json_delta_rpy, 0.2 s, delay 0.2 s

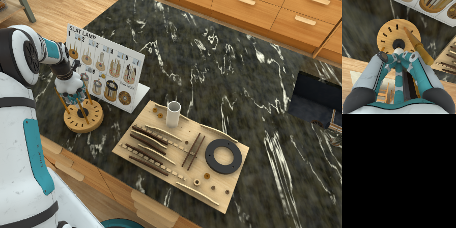R 403 513 149, 1 0 -100, -36 -93 0, 11, tips 0 -14 147, 13 -5 147, 8 10 147, -8 10 147, -12 -5 147. Base. Camera 190 -143 954, 45 32 -83, 66 -75 7

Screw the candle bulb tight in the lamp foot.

{"arm": {"position": {"x": 0.0, "y": 0.1, "z": 3.7}, "grip": 0.04, "thumb": {"thumb_x": 0.0, "thumb_y": -3.0, "thumb_z": 0.0}, "index": {"index_x": 1.9, "index_y": -0.1, "index_z": 0.7}, "middle": {"middle_x": 1.9, "middle_y": 2.0, "middle_z": 0.0}, "ring": {"ring_x": -1.7, "ring_y": 2.4, "ring_z": 0.5}, "little": {"little_x": -2.8, "little_y": 0.7, "little_z": 0.8}}}
